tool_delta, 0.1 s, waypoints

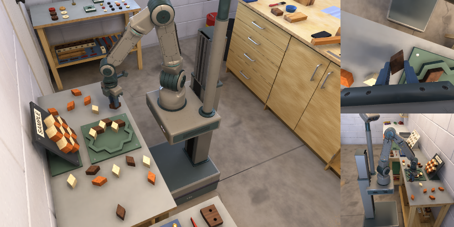R -273 924 990, 0 100 0, 74 0 -67, 30. Base. Camera 993, 1 71 70, 100 -2 0

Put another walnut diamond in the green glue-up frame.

R431560481500500525490 B500500500
